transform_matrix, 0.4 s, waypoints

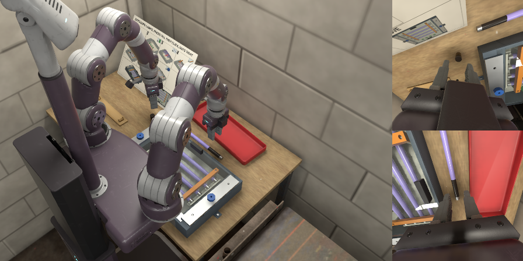R 453 -26 100, -1 0 -100, 100 1 -1, 30. L 390 279 101, -1 0 -100, -49 -87 0, 39. Base. Camera -268 -698 1241, 45 48 -75, 73 -68 -1
right matrix: -0.014 1.000 -0.010 0.453 1.000 0.014 0.001 -0.026 0.001 -0.010 -1.000 0.100; gripper: 0.030
left matrix: 0.872 -0.490 -0.006 0.390 -0.490 -0.872 0.001 0.279 -0.006 0.002 -1.000 0.101; gripper: 0.039
base: 0.000 0.000 0.000

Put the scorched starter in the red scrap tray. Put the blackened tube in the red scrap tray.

right matrix: -0.014 1.000 -0.006 0.441 1.000 0.014 0.001 -0.021 0.001 -0.006 -1.000 0.064
left matrix: 0.872 -0.490 -0.005 0.377 -0.490 -0.872 0.002 0.280 -0.005 0.001 -1.000 0.069
